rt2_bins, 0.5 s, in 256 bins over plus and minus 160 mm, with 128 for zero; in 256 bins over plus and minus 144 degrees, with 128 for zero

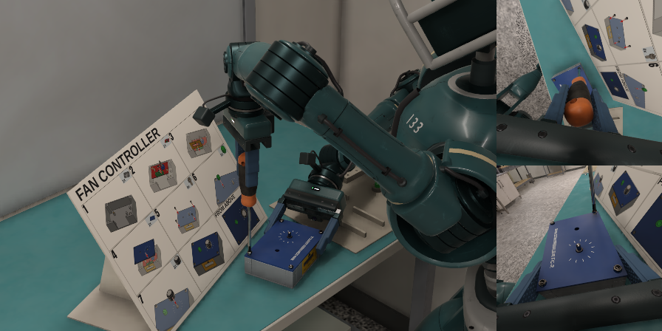R 334 -33 879, 22 89 -39, 97 -24 0, 100. L 400 50 1060, 0 3 -100, 60 -80 -2, 33. Base. Camera 42 1240 1783, 25 -83 -49, -96 -27 -2

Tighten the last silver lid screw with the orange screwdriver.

0 128 128 128 128 128 128 46 127 127 128 127 128 72 255 128 128 128
